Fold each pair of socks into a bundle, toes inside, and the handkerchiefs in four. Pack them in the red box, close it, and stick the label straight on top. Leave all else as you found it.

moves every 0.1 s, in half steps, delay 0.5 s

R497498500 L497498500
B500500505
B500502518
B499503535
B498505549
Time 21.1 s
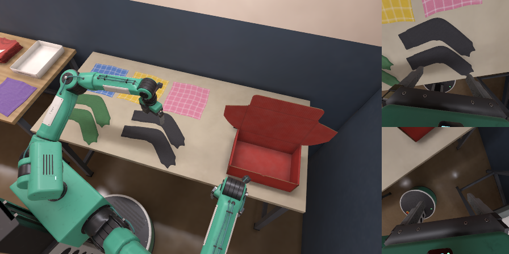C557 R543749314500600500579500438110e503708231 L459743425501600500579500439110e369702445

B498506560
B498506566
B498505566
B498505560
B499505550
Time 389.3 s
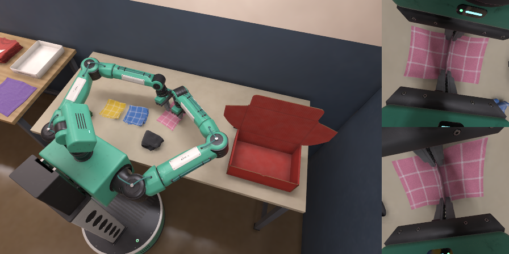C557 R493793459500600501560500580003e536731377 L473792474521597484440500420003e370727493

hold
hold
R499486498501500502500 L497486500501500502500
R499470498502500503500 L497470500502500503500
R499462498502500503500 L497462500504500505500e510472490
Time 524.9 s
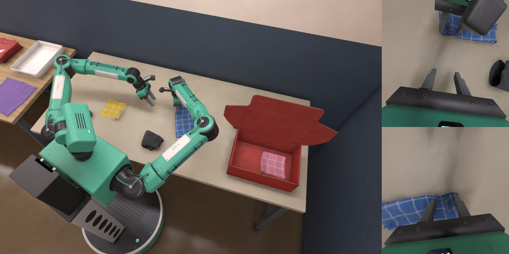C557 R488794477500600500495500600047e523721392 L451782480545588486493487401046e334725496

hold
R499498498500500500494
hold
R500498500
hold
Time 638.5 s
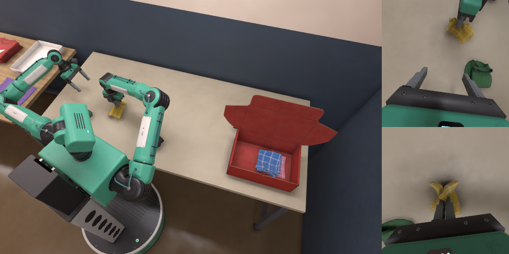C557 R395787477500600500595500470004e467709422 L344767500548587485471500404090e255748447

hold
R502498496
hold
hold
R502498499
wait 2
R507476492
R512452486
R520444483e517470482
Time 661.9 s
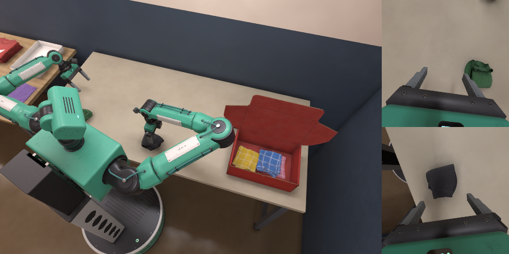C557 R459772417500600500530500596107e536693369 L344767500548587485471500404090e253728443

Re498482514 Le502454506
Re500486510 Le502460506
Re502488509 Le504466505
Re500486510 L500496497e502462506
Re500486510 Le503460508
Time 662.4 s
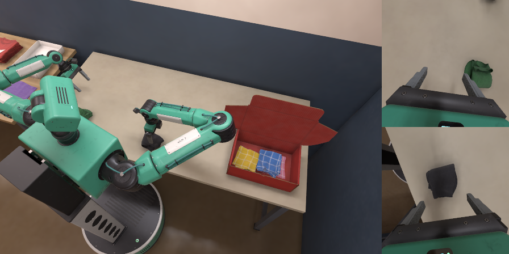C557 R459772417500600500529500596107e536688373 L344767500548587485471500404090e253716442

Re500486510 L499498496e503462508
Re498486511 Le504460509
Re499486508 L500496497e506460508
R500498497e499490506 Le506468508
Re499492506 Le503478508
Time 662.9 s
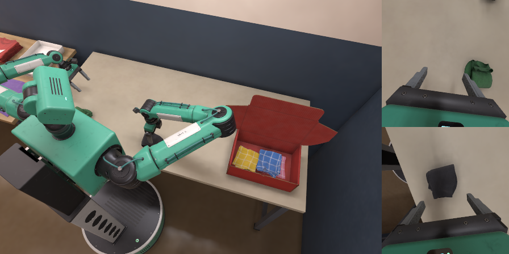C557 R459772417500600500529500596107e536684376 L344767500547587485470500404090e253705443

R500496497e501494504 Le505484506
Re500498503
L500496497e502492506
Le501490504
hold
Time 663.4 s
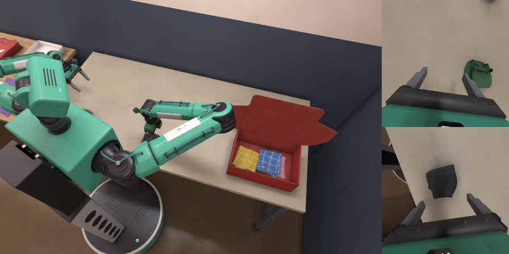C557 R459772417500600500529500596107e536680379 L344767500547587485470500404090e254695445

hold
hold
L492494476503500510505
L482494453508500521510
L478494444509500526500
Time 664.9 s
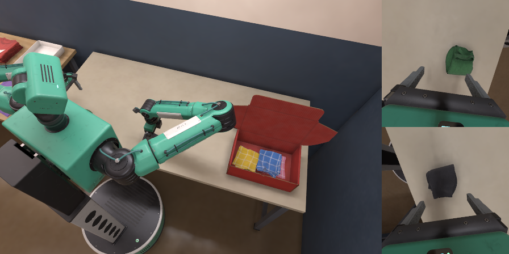C557 R459771417500600500529500596107e536679379 L336768477514599496471500404110e249691435

L499498498500500500500
hold
R498502497 L500502497
R487520500 L504520495
R475542504500502500500 L508540494
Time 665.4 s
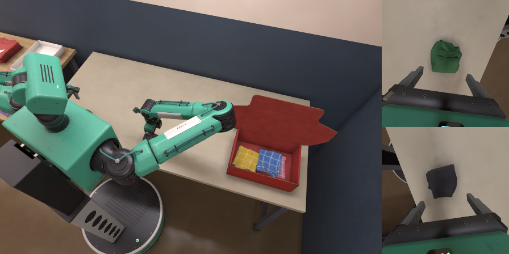C557 R459771417500600500529500596107e536679379 L334771464501600500471500404110e249691435

R469550506 L508548494
R474546505 L506546495
R481542502501500502500 L506540495
R486538498 L505536494
R492536499e491520514 L504532495
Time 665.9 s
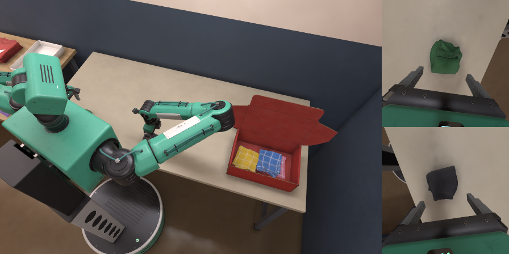C557 R457774417500600500529500596107e535681381 L334775463501600500471500404110e250691436

R494534499e490520513 L502530496
R497532500 L503528498
R499530498 L503528498
R500526497 L502524496
R500520497 L502518496
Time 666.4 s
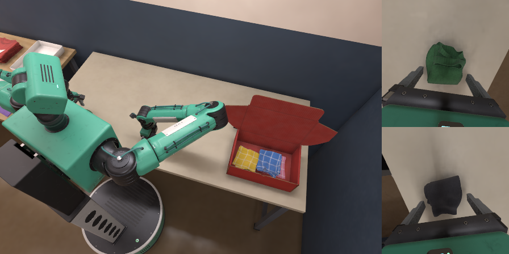C557 R452787418500600500530500595107e530691389 L336787463501600500470500404110e254690445

R500512497 L500510497
R500504497
L500500497
hold
hold
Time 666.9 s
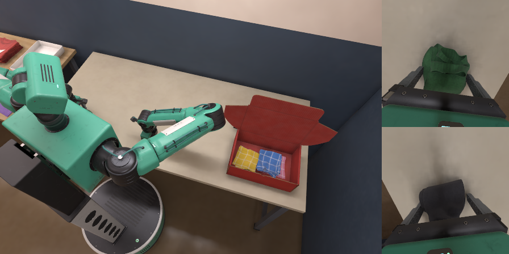C557 R451795419500600500530500595107e528697391 L337795462501600500470500405110e258691451

R500498497500500500497 L499498498498500501497
hold
R499498498500500500497 L502498499500500500497
R500498500500500500497
R502500499500500500497 L500500497500500500497
R500500497500500500497
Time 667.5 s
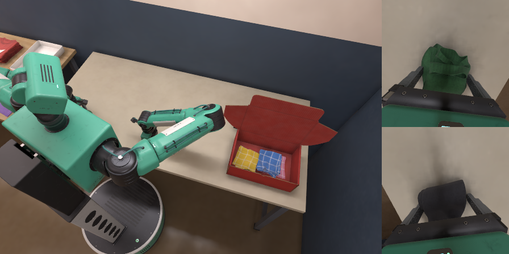C557 R451796418500600500530500595107e528698391 L337796462501600500470500405109e258691452

R500500497500500500497 L500498497500500500497
R500498497500500500497
R500498497501500502496 L500498497500500500497
hold
R500500497502500499500 L500498497500500503497
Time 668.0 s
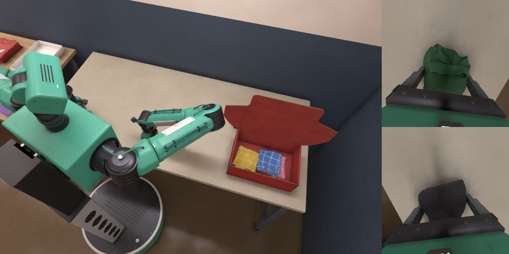C557 R451796419500600499530501595098e528698391 L337796463501600500470500405101e258691452

hold
L500500497500500500500
hold
R500498497500500500497 L500498497500500500497
hold
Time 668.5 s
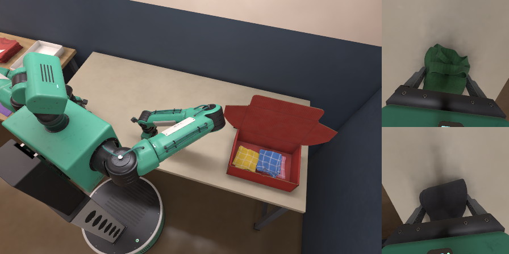C557 R451796419499600500530500595093e528698390 L337796463501600500470500404092e258691452

R502498499500500500497 L502498499500500500497
hold
R500498497500500500497 L500498497500500500497
hold
R499500498501500502497 L500498497500500500497
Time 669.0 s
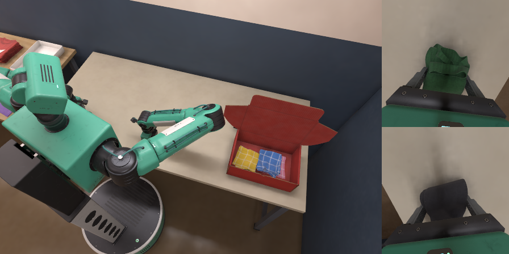C557 R451796418500600500530500595090e528698391 L337796462500600500470500404089e258691452

hold
R500500497500500500497 L500500497500500500497
hold
R500498497500500500497
hold
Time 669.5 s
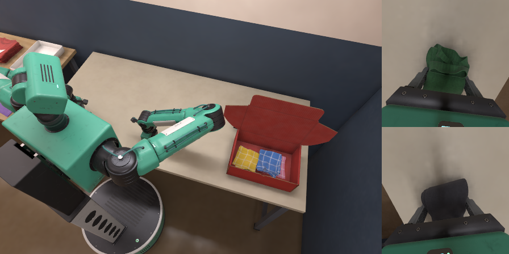C557 R451796418500600500530500595081e528698391 L337795463500600500470500404080e258691452

L500498497
hold
R502500499500500500497 L500498497500500500497
hold
R500498497502500499497 L500498497500500500497
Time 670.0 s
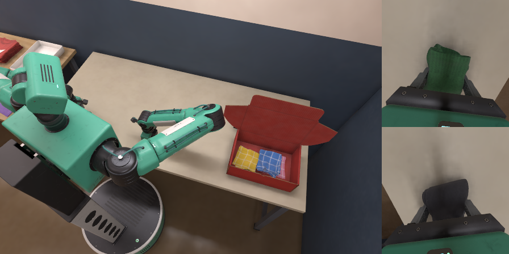C557 R451796418500600500530501595075e528698391 L337796462500600500470500404078e258691452

hold
R500500497500500500497 L502498499500500500497
hold
R500498497500500500497 L499498498500500500497
hold
R500500497500500500497 L500498497500500500497
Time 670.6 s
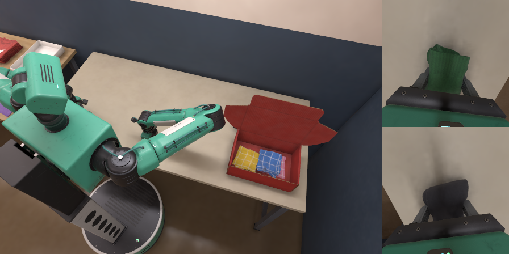C557 R451796419500600500530500595069e528698391 L337795462501600500470500404072e258691452

hold
L500500497501500502497
hold
L500498497500500500500
hold
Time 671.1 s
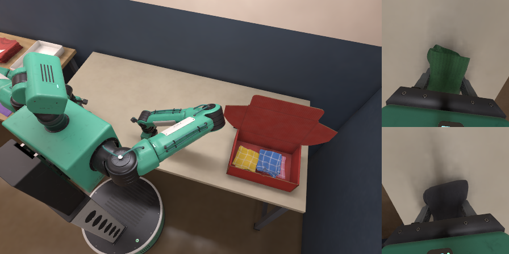C557 R451796418500600500530500595064e528698391 L337795463501600500470500404066e258691452

R499498498501500502497 L500498497500500500497
hold
R502498499500500500497 L502498499500500500497
hold
R500500497500500500497 L500498497500500500497
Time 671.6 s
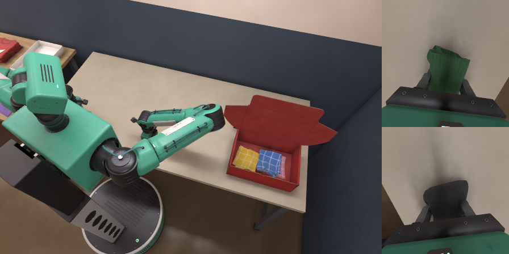C557 R451796418500600500530500595061e528698391 L337795462500600500470500404060e258691452

hold
R500500497500500500497 L500498497500500500497
hold
R500498497502500499497 L500500497500500500497
hold
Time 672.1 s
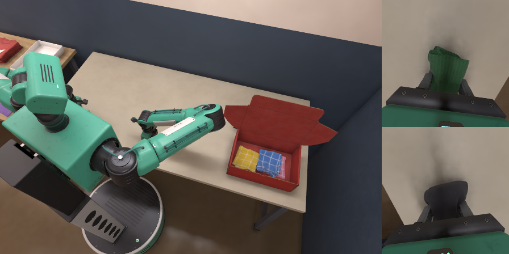C557 R451796419500600500530500595055e528698391 L337795463500600500471500404055e258691452

R500500497500500500497 L500498497502500499497
hold
hold
hold
hold
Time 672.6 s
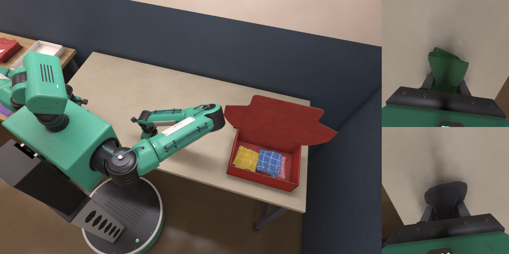C557 R451796419500600500530500595047e528698391 L337795462500600499471500404046e258691452

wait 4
R500500497
hold
hold
R500500497500500500497 L500500500501500502497
hold
R500500497500500500497 L500498497500500500497
hold
R500500497501500502497 L500498497500500500497
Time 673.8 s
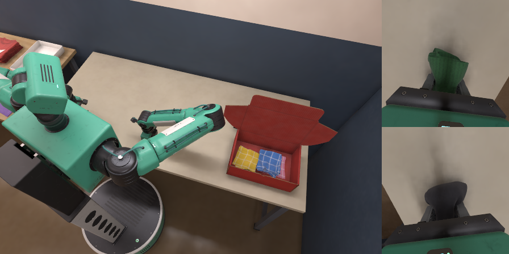C557 R451796418500600500530500595044e528698391 L337795462501600500471500404044e258691452

hold
R500500497500500500497 L500500497500500500497
hold
R502500499500500500497 L500498497500500500497
hold
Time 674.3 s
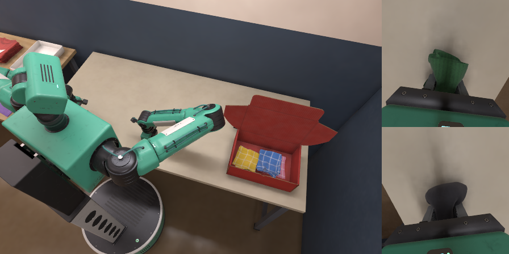C557 R451796418500600500530500595037e528698391 L337795463501600500471500404036e258691452

R500500497500500500497 L502500499500500500497
hold
R500500497502500499497 L500500497500500500497
hold
R500500497500500500497 L500498497500500500497
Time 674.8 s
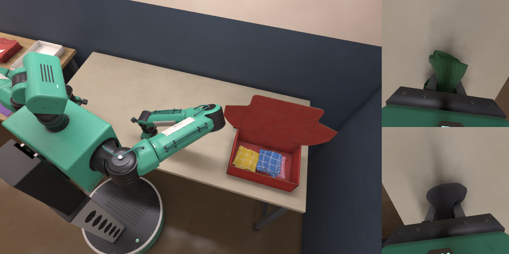C557 R451796418500600500530501595032e528698390 L337795462501600500471500404031e258691452

hold
R500500500500500500497 L500500497501500502497
hold
R500500497501500502497 L499500498500500500500
R500500497
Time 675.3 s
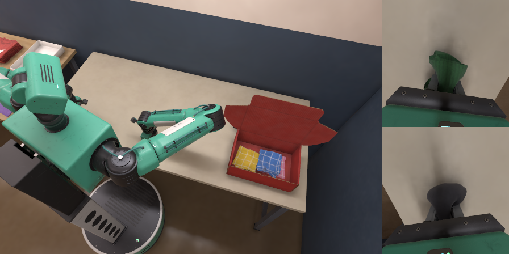C557 R451796418500600500530500595027e528698391 L337795462501600500471500404027e258691452

hold
hold
R500494497 L502494499
R502486499 L503488500
R502478499500500500497 L503482500500500500497
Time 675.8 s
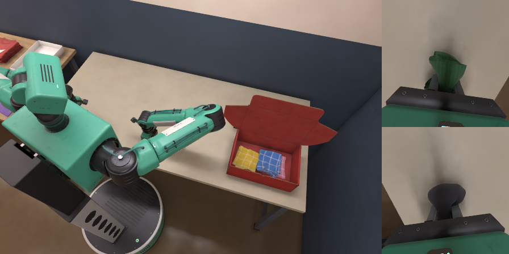C557 R451796418499600500530500596024e528698390 L337795462500600500471500404025e258691452

R503474498 L506476501
R505470496502500499497e502476499 L508470501500500500497
R506466498e505472496 L511466502
R509460498e508468491 L514460502
R512454499 L518454504
R513448498 L524446505
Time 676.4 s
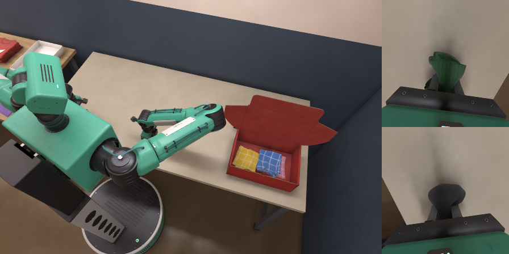C557 R451794418499600500530500596023e529696390 L337793463501600500471500404024e258691451

R514448499 L525446504
R509466498 L516466501
hold
R500498497
hold
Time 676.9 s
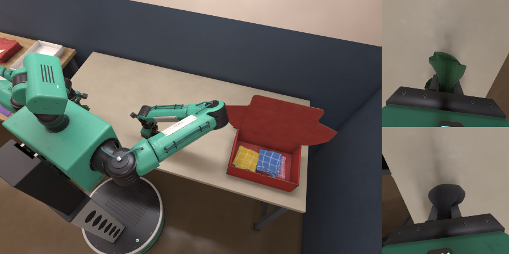C557 R453784418500600500530500595022e531688388 L340784464501600500471500404023e256691449

hold
hold
hold
R510468503 L525474506
R518438507 L546452515
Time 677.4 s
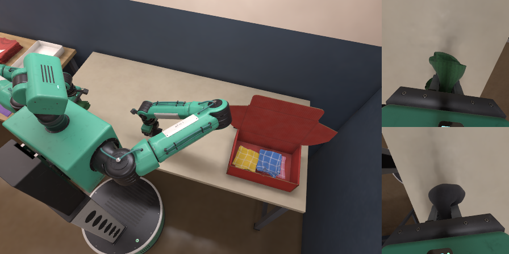C557 R455777419500600500530500595022e533684385 L343776465501600500471500404023e257691450

R520426507e510446473 L555444516
R519428506 L555446516
R520426507 L553446518
R518432507 L549448516
R512458503 L532466509
R504484499
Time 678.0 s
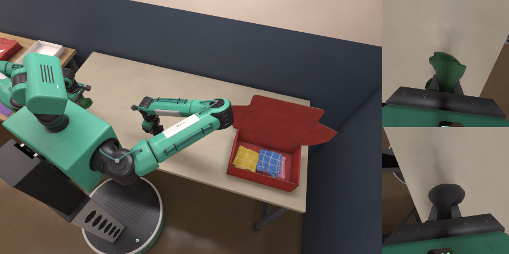C557 R457768420500600500530500595022e534679382 L350770467501600500471500404023e260691455

hold
hold
hold
R500500497
B500498499
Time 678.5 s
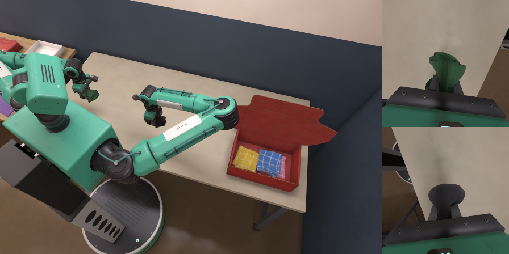C557 R461753422500600500530500595022e536668375 L361759471501600500471500404023e269689466

B501497499
L502498496501500502500 B501495499
B501494498
B501493497
B502492497
B502491496
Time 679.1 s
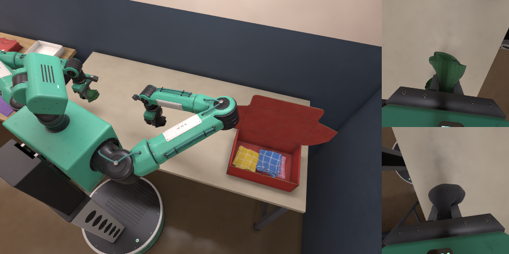C557 R461753422500600500530500595022e536668375 L361759471501600500471500404023e270689466

B502490496
B501490496
B502490496
B502490496
B502490496
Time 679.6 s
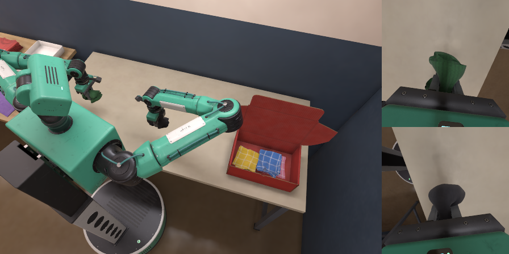C557 R465753420500600500531500595022e540668372 L366759470500600500470500405023e274689467

B502491496
B502491497
B501492497
B501493497
B501494498
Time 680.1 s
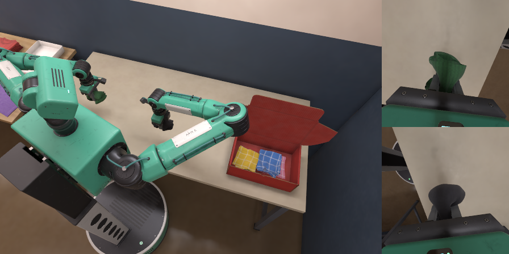C557 R471753417500600500532500595022e545668368 L373759468500600500468500405023e281689466

B501495499
B500497499
hold
B501497498
B503489495
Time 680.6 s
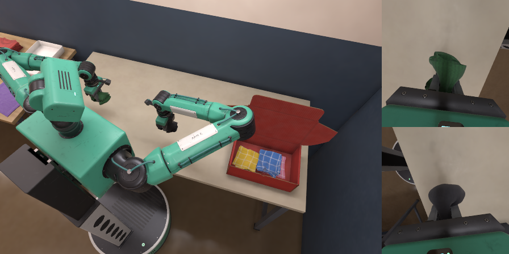C557 R477753414500600500533500594022e549668364 L379759467500600500467500406023e287689466

B504477491
B506466487
B508457483
B509448480
B509441478
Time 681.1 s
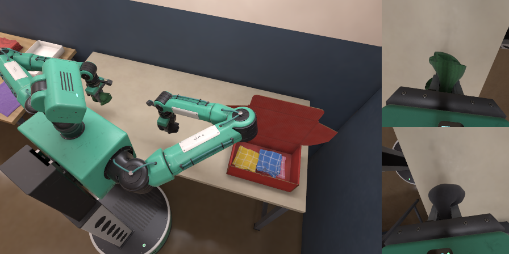C557 R478753413500600500534500594022e551668363 L380759466500600500467500406023e289689465

B510438476
B511436474
B511435474
L499498498 B510436475
R499498496500500500497 B510441477
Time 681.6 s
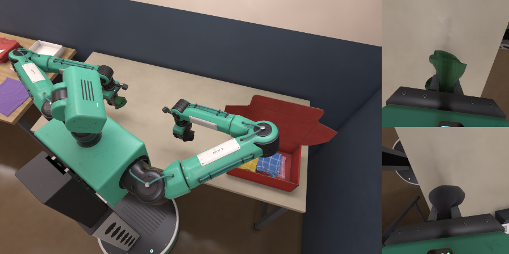C557 R500753400500600500539500592022e570668345 L406759459500600500462500408023e314689463

B509447479
B508454482
B506464486
B505475490
B503486494
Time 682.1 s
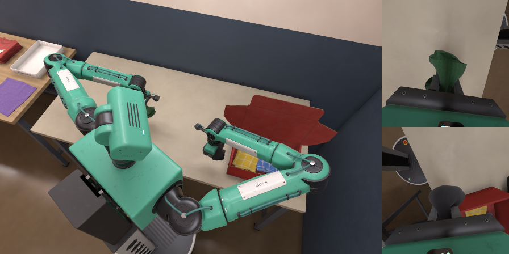C557 R536753374500600500547500588021e601668314 L447759442500600500453500412023e356689454

hold
hold
R496498501
hold
hold
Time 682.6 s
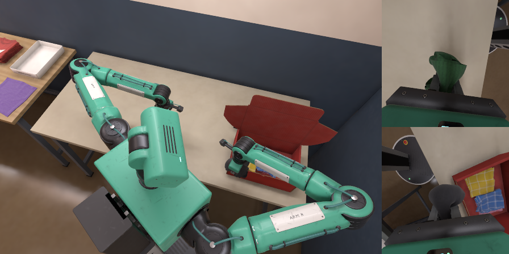C557 R559753355499600501553500585021e619668292 L474759428500600500448500415023e384689447

hold
R526498508500496500500
R551498522500492500500
R565498526500492500500
R566500525500492500500
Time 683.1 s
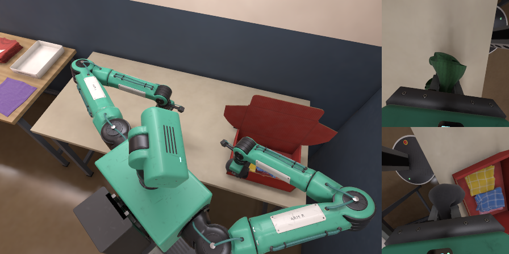C557 R559753355500600500553500585021e620668291 L475759428500600500448500415023e385689447

R569500526502492499500e504506485
R571498524502490499500e502500486
R571498524500490500500e503506490
R572500526500492500500e502508496
R575502526502492499500e502508499
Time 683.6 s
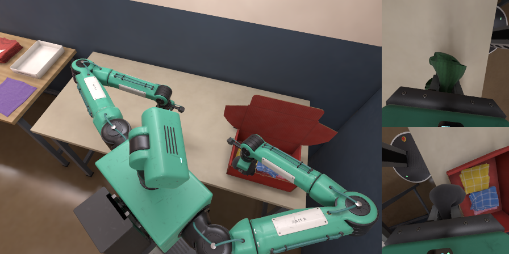C557 R568753359500600500549500587021e621670287 L475759428500600500448500415023e385689447

R575504526502490499500e501510502
R576506525502488499500e502516506
R579510526502488499500e502516509
R581512524500490500500e501518514
R575514524500492500500e499516516
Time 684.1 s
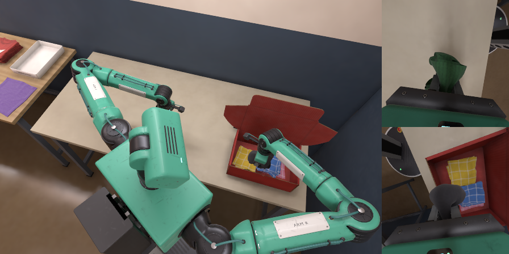C557 R588753366500600500541501591021e622671284 L475759428500600500448500415023e385689447

R548508514502494499500
hold
hold
hold
hold
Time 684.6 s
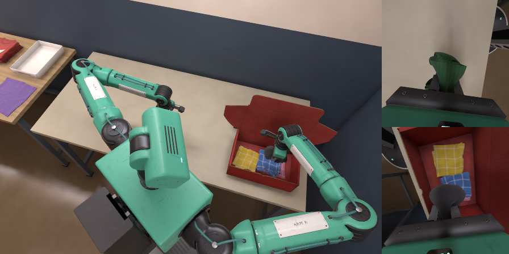C557 R609756374500600500532501595020e622675285 L475759428500600500448500415023e385689447

hold
hold
hold
hold
hold
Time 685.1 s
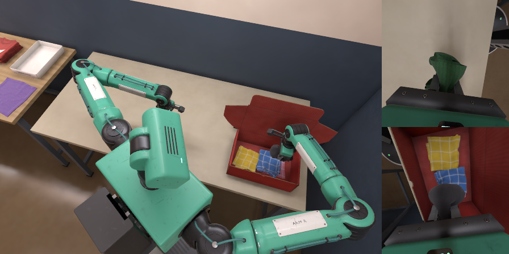C557 R615757376500600500529500596020e622676286 L475759428500600500448500415023e385689447

R502502499
R505520506
R508538511
R510546513
R508544511
R506542508
R505542506e497522520
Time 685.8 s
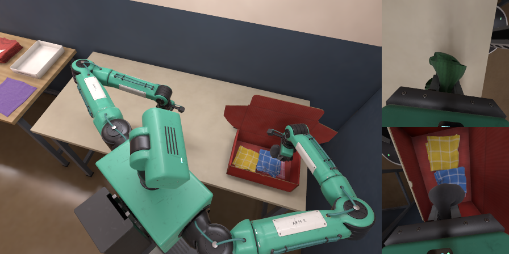C557 R616758376500600500529500596020e622676287 L475759428500600500448500415023e385689447

R502540503e498522517
R501538502e498522514
R500536500e497522512 Le504502502
R502536499e498520511
R502536499e497522512
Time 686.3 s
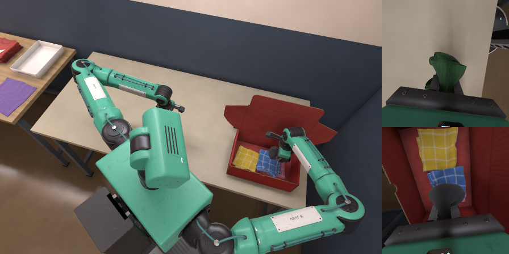C557 R618770380500600500529500596020e622683292 L475759428500600500448500415023e385689447

R500532500
R499532498
R500528497
R500516497
hold
